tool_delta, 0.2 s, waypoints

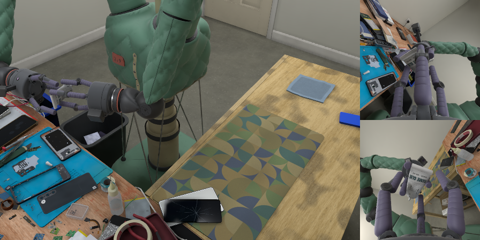R -324 539 738, 88 1 -47, -39 59 -71, 76. L -318 524 735, -98 -1 20, 3 -99 10, 54. Camera 790, 0 64 76, 100 0 0

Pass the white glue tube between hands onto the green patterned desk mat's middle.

R500500487500499500500 L500499487501501500499
